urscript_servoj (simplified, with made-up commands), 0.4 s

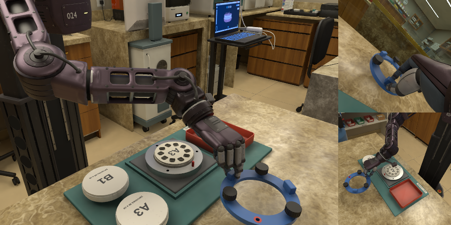R joints 50 34 -62 74 4 -62 76, 653 -245 87, 27 -15 -95, 86 -40 31, 2, tips 13 28 105, 13 48 106, 5 38 53, -8 36 47, -18 35 43. Torso joints 780. Base. Camera 699 -678 427, -34 82 -45, 92 39 0
servoj([0.8752, 0.5905, -1.0813, 1.2959, 0.0782, -1.0895, 1.3179])
rq_move(249)
set_thumb([0.013, 0.028, 0.105])
set_index([0.013, 0.048, 0.106])
set_middle([0.005, 0.038, 0.053])
set_ring([-0.008, 0.036, 0.047])
set_little([-0.018, 0.035, 0.043])
set_torso([0.780])
set_base([0.000, 0.000, 0.0000])

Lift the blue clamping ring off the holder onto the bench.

servoj([0.8991, 0.4711, -1.0712, 1.0899, 0.0074, -1.0864, 1.3821])
rq_move(255)
set_thumb([0.016, 0.047, 0.098])
set_index([0.017, 0.029, 0.098])
set_base([0.000, 0.000, -0.0002])
